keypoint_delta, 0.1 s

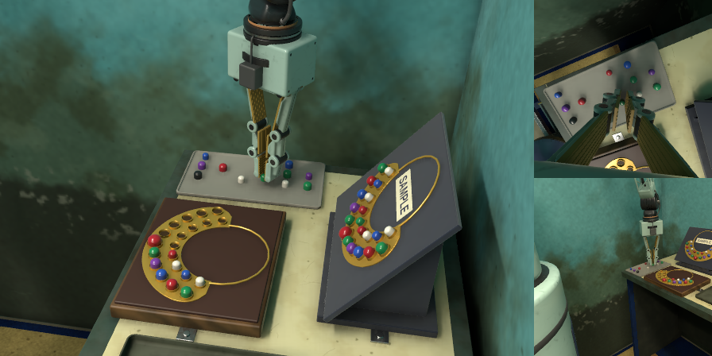R 20 599 941, 0 100 0, 78 0 -62, 10. Camera 639, 2 55 83, 100 -3 0

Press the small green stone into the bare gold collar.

R491469487508500494492500506
